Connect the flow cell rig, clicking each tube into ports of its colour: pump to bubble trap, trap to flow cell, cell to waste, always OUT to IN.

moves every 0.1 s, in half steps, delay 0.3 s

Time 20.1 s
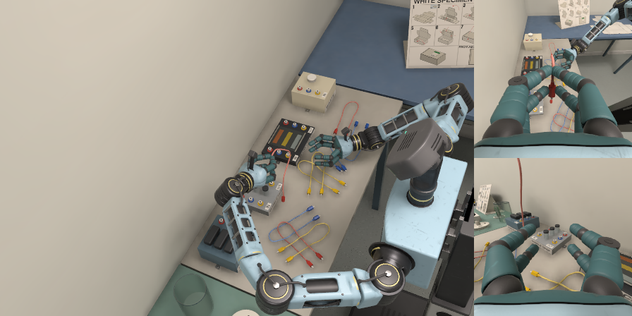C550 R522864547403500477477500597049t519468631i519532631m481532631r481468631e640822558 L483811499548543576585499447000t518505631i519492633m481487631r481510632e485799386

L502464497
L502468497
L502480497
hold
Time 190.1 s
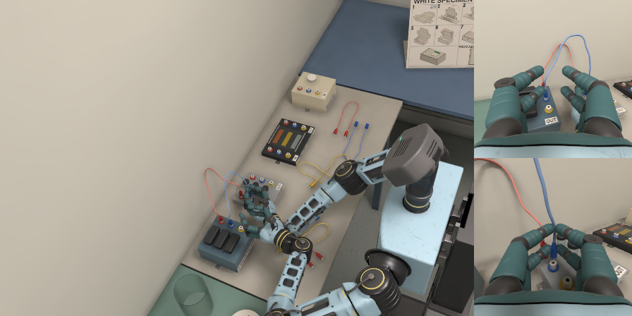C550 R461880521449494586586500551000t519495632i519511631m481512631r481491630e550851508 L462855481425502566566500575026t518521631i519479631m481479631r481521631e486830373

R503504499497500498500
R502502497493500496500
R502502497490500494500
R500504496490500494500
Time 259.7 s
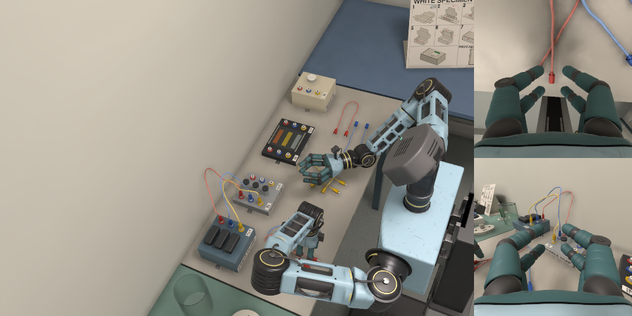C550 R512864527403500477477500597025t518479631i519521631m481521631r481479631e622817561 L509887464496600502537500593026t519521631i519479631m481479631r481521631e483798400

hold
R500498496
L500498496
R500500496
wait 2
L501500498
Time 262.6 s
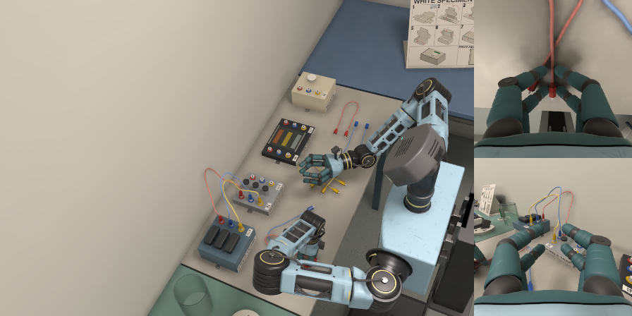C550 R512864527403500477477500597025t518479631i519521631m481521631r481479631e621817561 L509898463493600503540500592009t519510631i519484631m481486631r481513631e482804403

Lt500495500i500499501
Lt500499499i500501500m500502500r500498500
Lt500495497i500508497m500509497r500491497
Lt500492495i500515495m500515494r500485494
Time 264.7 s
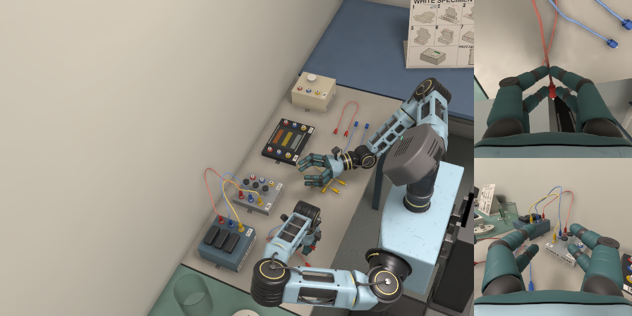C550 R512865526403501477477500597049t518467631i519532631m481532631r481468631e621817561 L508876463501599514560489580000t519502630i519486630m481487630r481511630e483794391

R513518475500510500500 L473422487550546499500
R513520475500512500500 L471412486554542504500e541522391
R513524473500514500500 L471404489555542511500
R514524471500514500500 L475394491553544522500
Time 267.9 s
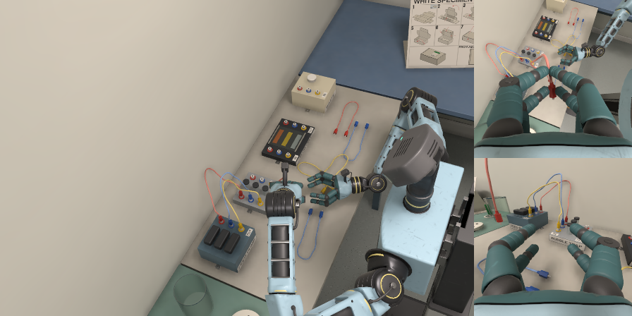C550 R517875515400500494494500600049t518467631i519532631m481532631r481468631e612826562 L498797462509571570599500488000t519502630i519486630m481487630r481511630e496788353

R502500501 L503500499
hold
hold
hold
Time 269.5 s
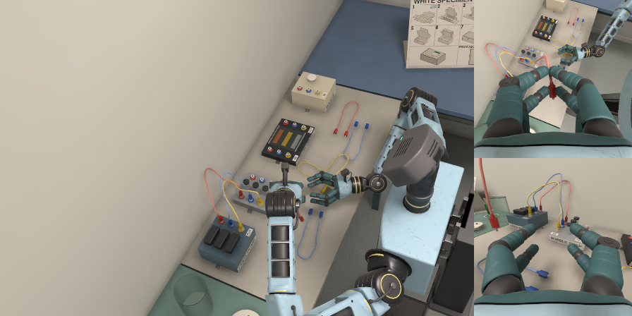C550 R517875515400500494494500600049t518467631i519532631m481532631r481468631e612826562 L498797462509571570599500488000t519501630i519486630m481487630r481511630e496788353

hold
hold
hold
hold
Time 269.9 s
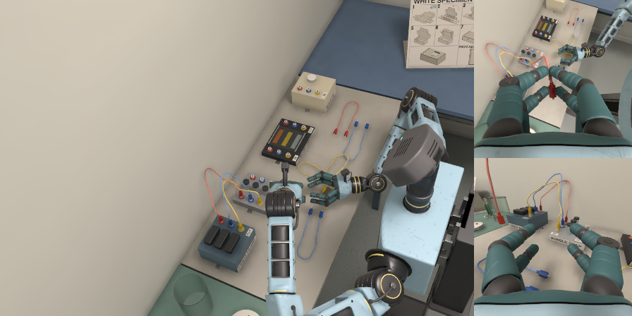C550 R517875515400500494494500600049t518467631i519532631m481532631r481468631e612826562 L498797462509571570599500488000t519501630i519486630m481487630r481511630e496788353

hold
hold
hold
hold
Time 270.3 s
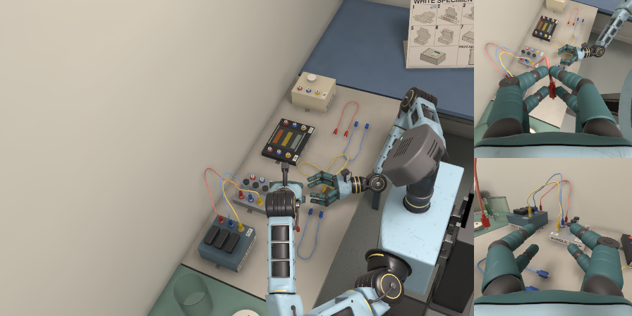C550 R517875515400500494494500600049t518467631i519532631m481532631r481468631e612826562 L498797462509571570599500488000t519501630i519486630m481487630r481511630e496788353

hold
hold
hold
hold
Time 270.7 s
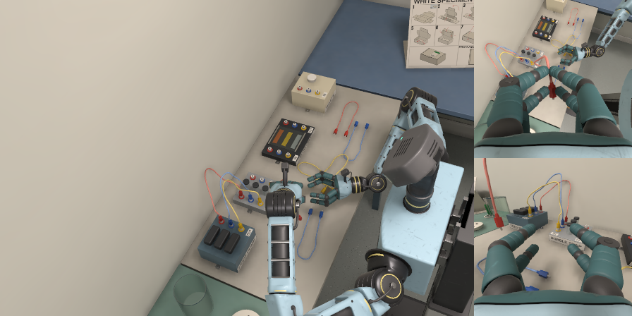C550 R517875515400500494494500600049t518467631i519532631m481532631r481468631e612826562 L498797462509571570599500488000t519501630i519486630m481487630r481511630e496788353

hold
hold
hold
hold
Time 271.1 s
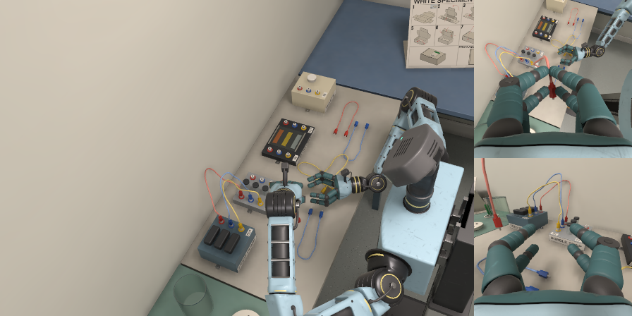C550 R517875515400500494494500600049t518467631i519532631m481532631r481468631e612826562 L498797462509571570599500488000t519501630i519486630m481487630r481511630e496788353

hold
hold
hold
hold
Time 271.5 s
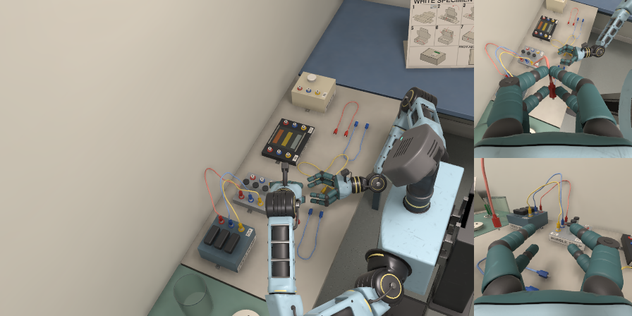C550 R517875515400500494494500600049t518467631i519532631m481532631r481468631e612826562 L498797462509571570599500488000t519501630i519486630m481487630r481511630e496788353

hold
hold
hold
hold
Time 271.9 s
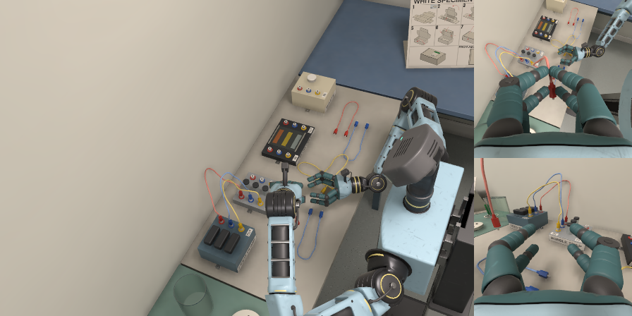C550 R517875515400500494494500600049t518467631i519532631m481532631r481468631e612826562 L498797462509571570599500488000t519501630i519486630m481487630r481511630e496788353

L502498504
L500500512
L497500524e493486519
L495500537t500493496
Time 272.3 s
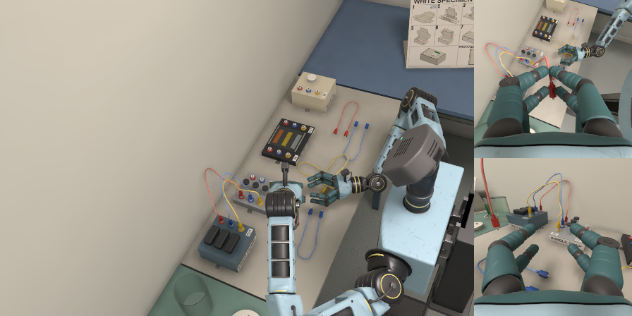C550 R517875515400500494494500600049t518467631i519532631m481532631r481468631e612826562 L498797462509571570599500488000t519501630i519486630m481487630r481511630e496788353

L493498552
L490498565
L489498573
L487498580
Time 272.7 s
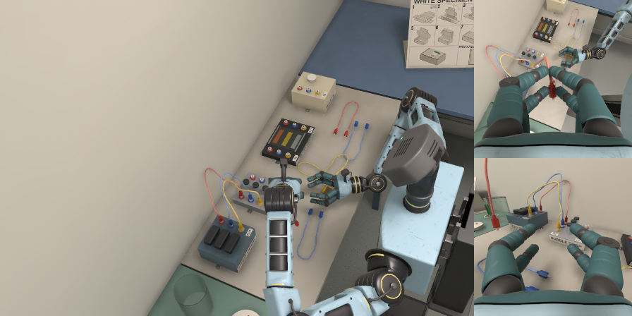C550 R517875515400500494494500600049t518467631i519532631m481532631r481468631e612826562 L497797466509571570599500488000t519501630i519486630m481487630r481511630e494787356

L485500583
L487500584
L486500581e491480573
L488498575
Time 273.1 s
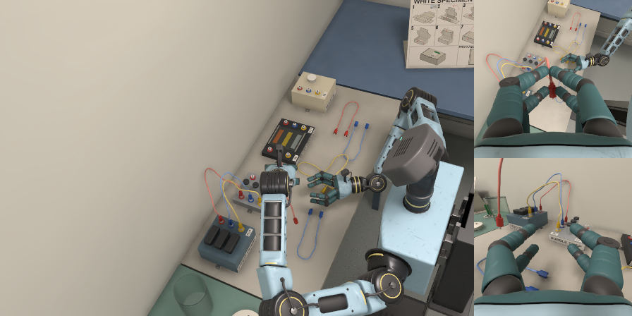C550 R517875515400500495495500600049t518467631i519532631m481532631r481468631e612826562 L494797479509571569599500488000t519502630i519486630m481487630r481511630e491783367

L490498565
L492498554
L494498539
L497498524
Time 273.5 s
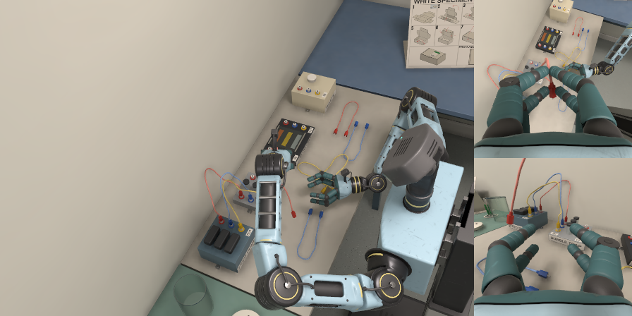C550 R517875515400500495495500600049t518467631i519532631m481532631r481468631e612826562 L492797493509572569599499488000t519502630i519486630m481487630r481511630e489780380

L500498512
hold
L501498498
hold
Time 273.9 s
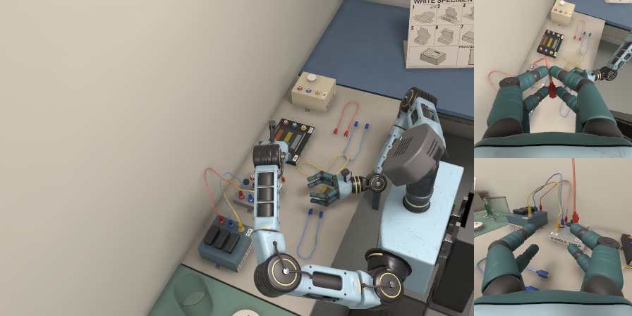C550 R517875515400500495495501600049t518467631i519532631m481532631r481468631e612826562 L491797500509571570599500488000t519502630i519486630m481487630r481511630e488779387

hold
hold
hold
L500498496
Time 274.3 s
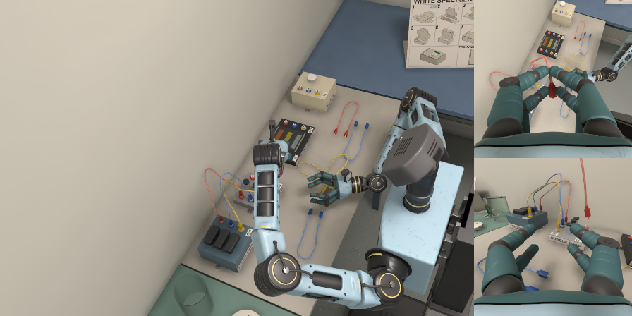C550 R517875515400500494494500600049t518467631i519532631m481532631r481468631e612826562 L491797500509571570599500488000t519502630i519486630m481487630r481511630e488779388

hold
hold
hold
hold
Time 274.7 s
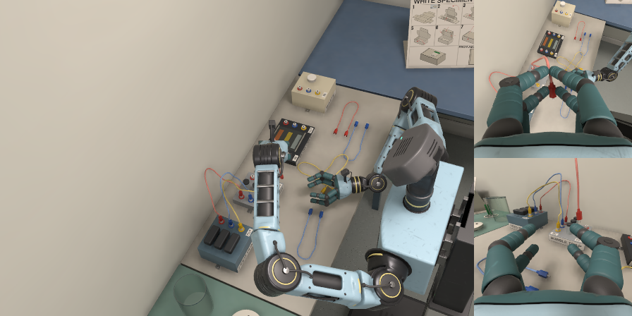C550 R517875515400500494494500600049t518467631i519532631m481532631r481468631e612826562 L491797500509571570599500488000t519502630i519486630m481487630r481511630e488779388

hold
hold
hold
hold
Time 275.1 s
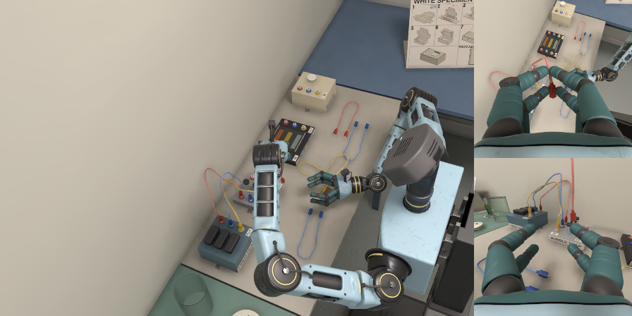C550 R517875515400500494494500600049t518467631i519532631m481532631r481468631e612826562 L490797500509571570599500488000t519502630i519486630m481487630r481511630e488779388

hold
hold
hold
hold
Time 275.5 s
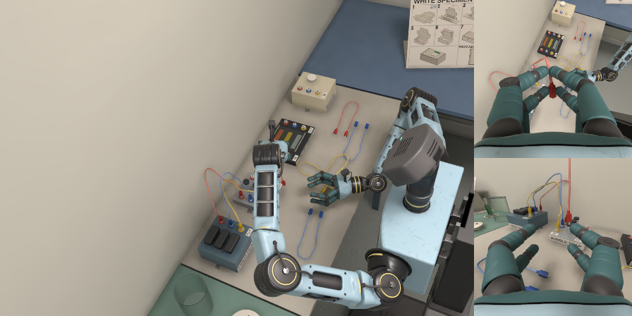C550 R517875515400500494494500600049t518467631i519532631m481532631r481468631e612826561 L490797500509571570599500488000t519502630i519486630m481487630r481511630e488779388

hold
hold
hold
hold
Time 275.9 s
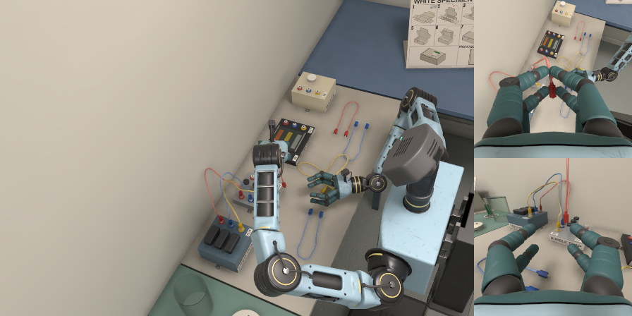C550 R517875515400500494494500600049t518467631i519532631m481532631r481468631e612826561 L490797500509571570599500488000t519502630i519486630m481487630r481511630e488779388

hold
hold
hold
hold
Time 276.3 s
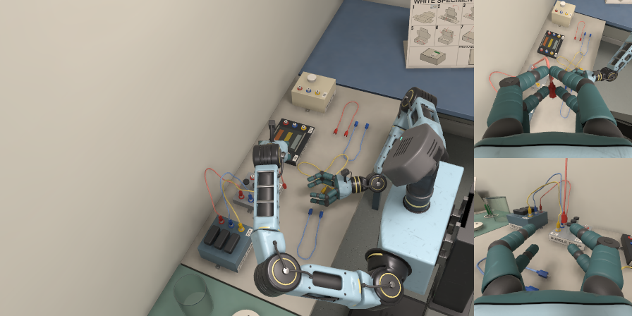C550 R517875515400500494494500600049t518467631i519532631m481532631r481468631e612826561 L490797500509571570599500488000t519502630i519486630m481487630r481511630e488779388

hold
hold
hold
hold
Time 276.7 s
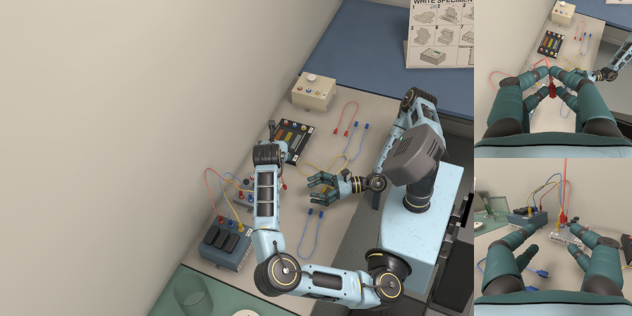C550 R517875515400500494494500600049t518467631i519532631m481532631r481468631e612826561 L490797500509571570599500488000t519502630i519486630m481487630r481511630e488779388

hold
hold
hold
hold
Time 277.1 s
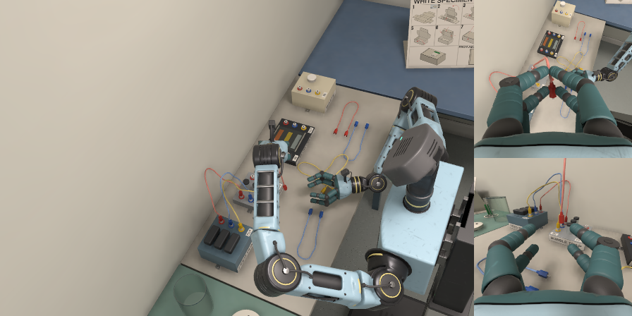C550 R517875515400500494494500600049t518467631i519532631m481532631r481468631e612826561 L490797500509571570599500488000t519502630i519486630m481487630r481511630e488779388

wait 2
R485490505504496498500t500505500i500495500m500495500r500505500
R466482512505492496500
R449476517505490496500t500505500i500495500m500495500r500505500
R439474518503488495500t500505500i500494500m500495500r500505500
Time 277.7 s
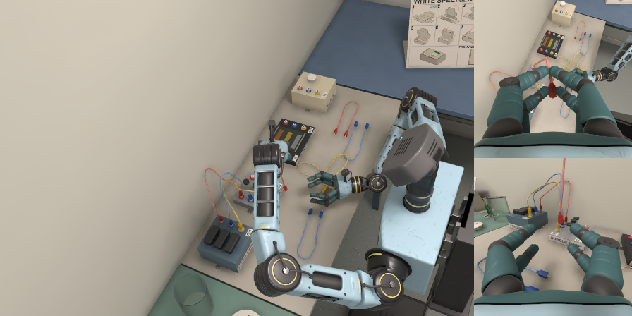C550 R517875515400501494494500600049t518468631i519532631m481532631r481468631e612826561 L490797500509571570599500488000t519502630i519486630m481487630r481511630e488779388

R432474518503488495500t500501500i500498500m500498500r500501500
R431476515504488493500t500504499i500493498m500493498r500507498
R440482509t500502500i500497500m500497500r500503500
R454490501t500504499i500494499m500495499r500505499
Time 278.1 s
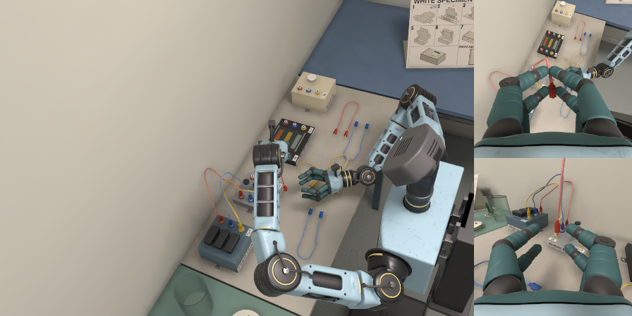C550 R508872518401503488488498599036t518474631i519526631m481526631r481474631e611824562 L490797500509571570599500488000t519502630i519486630m481487630r481511630e488779388

R469496497t500499500i500501500m500501500r500499500
R482500495t500500501i500501500m500501500r500499500
R492500495t500500501r500499501
hold
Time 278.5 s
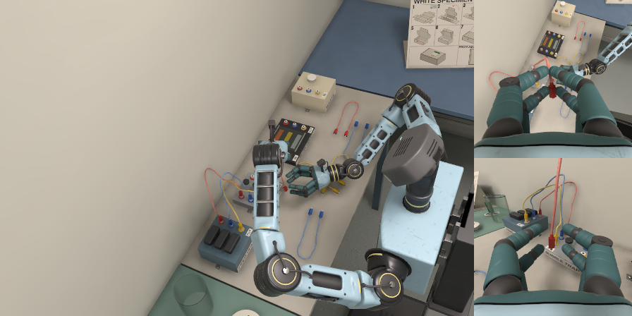C550 R498869520401506484484497599028t518477631i519521631m481522631r481478630e606823563 L490797500509571570599500488000t519502630i519486630m481487630r481511630e488779388

hold
R501498498
hold
hold
R501498498497494501500t500504499i500496500m500496500r500505499
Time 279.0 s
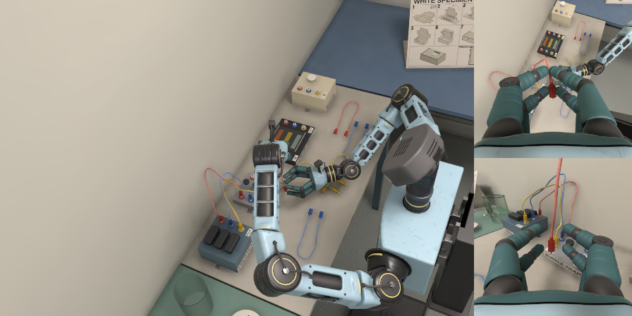C550 R497869519401506484484497599030t518477631i519523631m481523631r481477631e604823563 L491797500509571570599500488000t519502630i519486630m481487630r481511630e488779388

R501498498496490500500t500512496i500484495m500484495r500517494
R499496497496486500500t500505499i500494499m500494499r500508498
R499496497496486500500t500497501i500503501m500503501r500497501
R493498496
R489500495m500505502
R489500495
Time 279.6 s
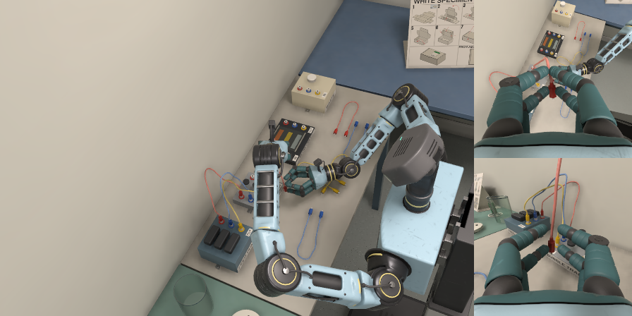C550 R497869519402506480479499598012t518485629i519513629m481514628r481487628e605823563 L490797500509571570599500488000t519502630i519486630m481487630r481511630e488779388

R492498495
hold
hold
hold
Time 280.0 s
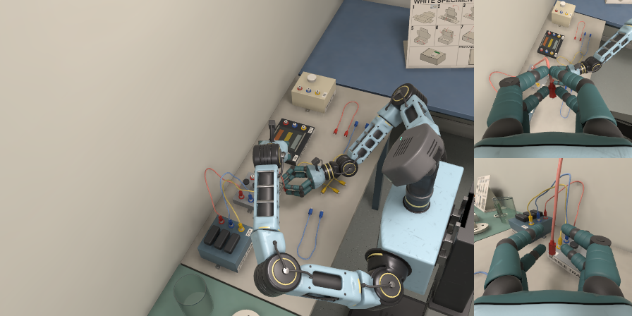C550 R495869519403505475475500597025t518479631i519520631m481521631r481480631e603823563 L490797500509571570599500488000t519502630i519486630m481487630r481511630e488779388

hold
Rt500505500i500496500m500495500r500504500
hold
Rt500505500i500495500m500495500r500504500
Rt500505500i500496500m500495500r500504500
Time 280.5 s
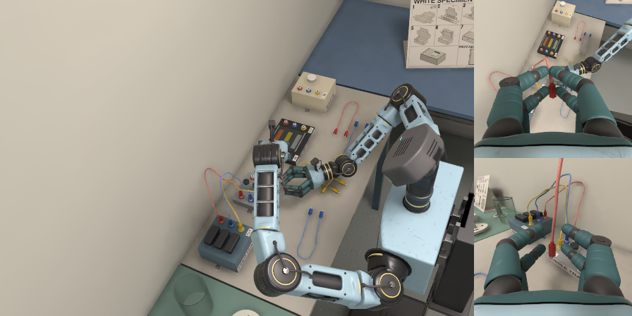C550 R494869519403506476475500597025t518479631i519520631m481521631r481480631e603823563 L491797500509571570599500488000t519502630i519486630m481487630r481511630e488779388

Rt500505500i500496500m500495500r500504500
Rt500505500i500496500m500495500r500504500
Rt500505500i500496500m500495500r500504500
Rt500505500i500496500m500499500r500499500
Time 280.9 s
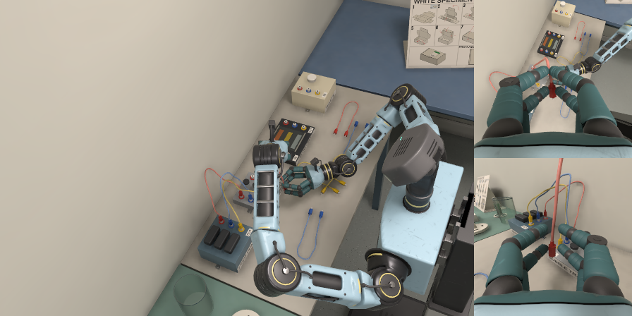C550 R494869519403506476475500597013t518486631i519515631m481514631r481485631e603823563 L490797500509571570599500488000t519502630i519486630m481487630r481511630e488779388

Rt500505500i500496500r500499500
Rt500505500i500496500m500500499
Rt500506500i500495500
Rt500507499i500494499
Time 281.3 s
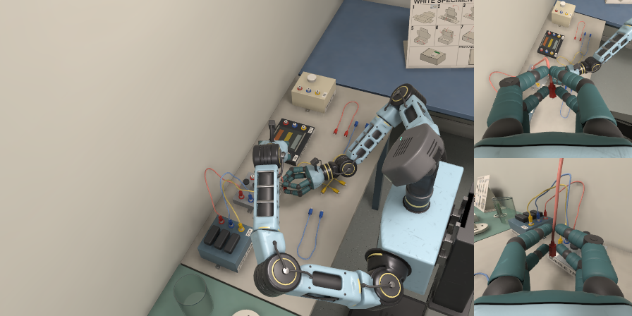C550 R494869519403506476476500597003t518492631i519511631m481512632r481486631e603823563 L490797500509571570599500488000t519502630i519486630m481487630r481511630e488779388

Rt500503499i500493499
Rt500515492i500478489m500481491r500520492
Rt500527482i500462474m500465477r500536478
Rt500535473i500454458m500456463r500544464
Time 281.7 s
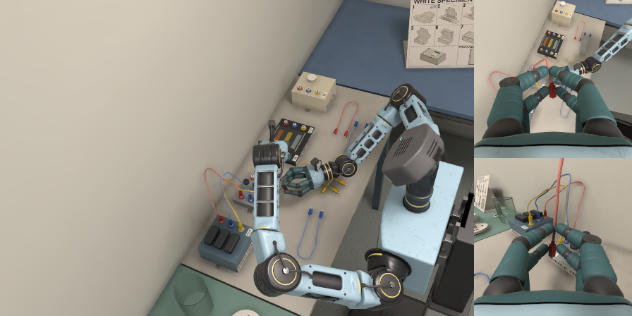C550 R494869519403506476476500597001t518494633i519511633m481513631r481485631e603823563 L490797500509571570599500488000t519502630i519486630m481487630r481511630e488779388

Rm500457464
hold
Ri500455459
L502500497t500491495i500515494m500516493r500485493
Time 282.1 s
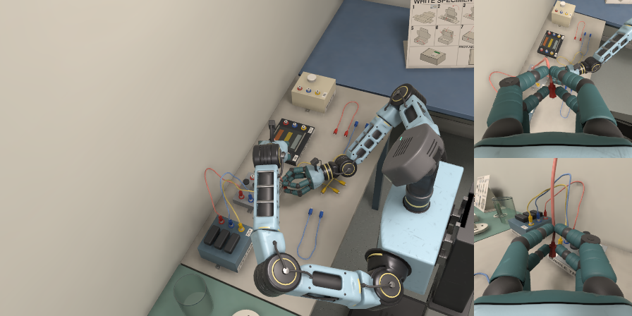C550 R494869519403506476476500597000t518495632i519509632m481510630r481489630e603823563 L490797500509571570599500488000t519502630i519486630m481487630r481511630e488779388

R500498496 L494516487503500499500t500482489i500528484m500529483r500472483
R498496492 L483538475505502496500t500473480i500540470m500541469r500460469
R496492488500502500500 L468566458520506484500t500472478i500542467m500542466r500458466
R494490484500506500500i500455460 L456586443535512470500
R493488481501510503500 L449600432553510465500t500473479
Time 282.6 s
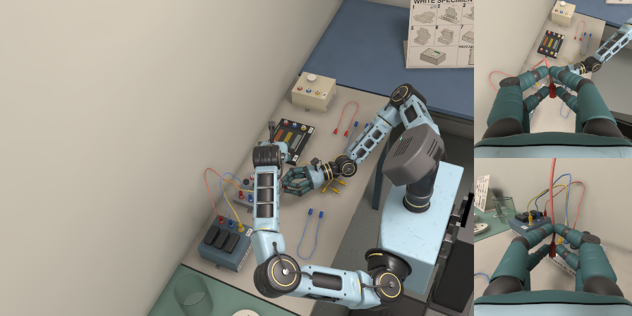C550 R494869519403505476476500597000t518495632i519509632m481510630r481489630e603823563 L490798499509571570599500488000t519501630i519487630m481488630r481510630e488779387

R493488481501514503500 L447604426564500467500
R495490482500516504500 L453602429565482480500
R498492485500518504500 L461596435559466493500
R500492486500516504500 L470586443548456502500
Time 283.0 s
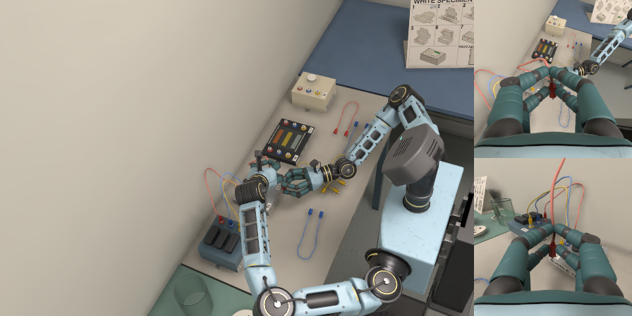C550 R493868516402505479479500598000t518495632i519509632m481510630r481489630e601823563 L483812491523551583597488481000t518501629i519487630m481489630r481510630e484796374

R499494490501516503500 L476578452540450509500
R498494489501514503500 L479570458530446509500
R498494492501514503500 L483566463526444507500e531526466
R499494490501512503500 L484562466525444506500
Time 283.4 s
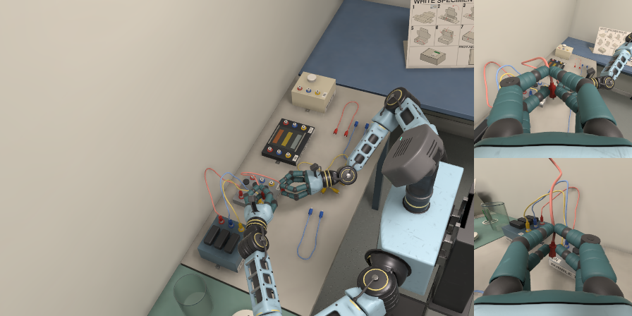C550 R492866514401503489489500599000t518495632i519509632m481510630r481489630e598826562 L476827480507519598599488495000t518501629i519487630m481489630r481510630e491816355

R499494490501512503500 L485564467524444503500
R498494489499510502500 L485566467523442501500
R498494489499510502500 L489572469522442500500
R498494489499510502500 L495586478513444506500
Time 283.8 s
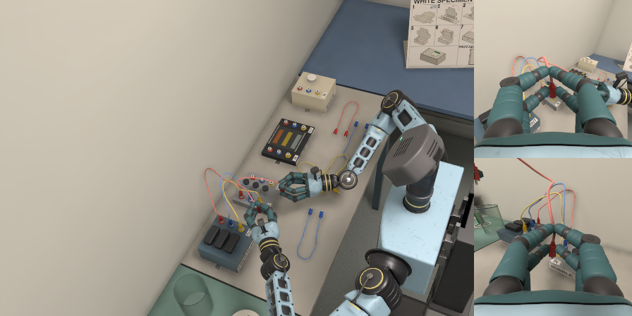C550 R492865513400501496496500600000t518495632i519509632m481510630r481489630e595827561 L472838474475503597596490525000t518500629i519487630m481489630r481510630e497822347

R498492489501510503500 L504600490500448512500
R498494492 L512594503487464513500
L516574512477482509500
L514546511478496505500
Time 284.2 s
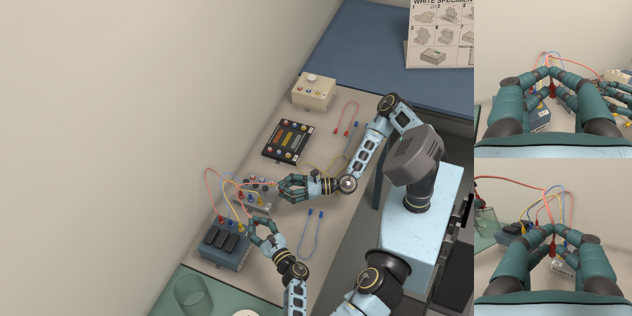C550 R491864511400500503503500600000t518495632i519509632m481510630r481489630e592829560 L469851470446493584584488553000t518500629i519487630m481489630r481510630e498831349

L509522508
hold
hold
hold
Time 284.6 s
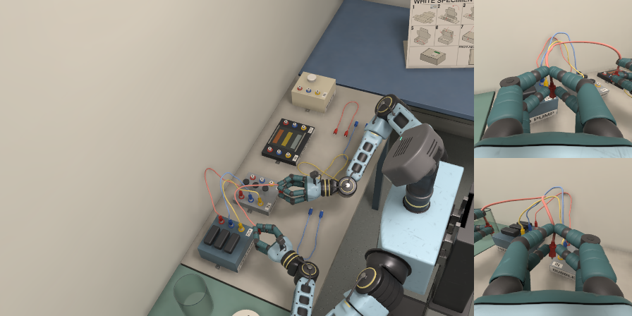C550 R491864510400500505505500600000t518495632i519509632m481510630r481489630e590830560 L471863471437498577577499563000t518500629i519488630m481489630r481510630e498839356

hold
hold
hold
L502498501
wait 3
B500497500
B500487500
